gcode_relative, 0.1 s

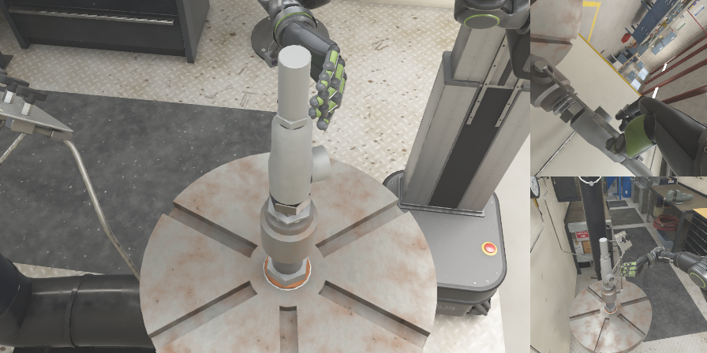R 434 -445 329, 96 -29 0, 29 96 0, 31, tips 16 29 113, 25 83 114, 6 70 114, -11 70 111, -28 72 99. Camera 911 -417 868, -56 -9 -83, -14 99 -2

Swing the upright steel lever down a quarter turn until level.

G91 G1 X1.4 Y-0.4 Z0.0 A0.0 B0.0 C0.0 S26.5
M100 (thumb) 0.0 2.1 0.0
M100 (middle) 0.0 -2.7 0.1
M100 (ring) 0.0 -1.5 0.0
M100 (little) -0.1 4.5 0.0
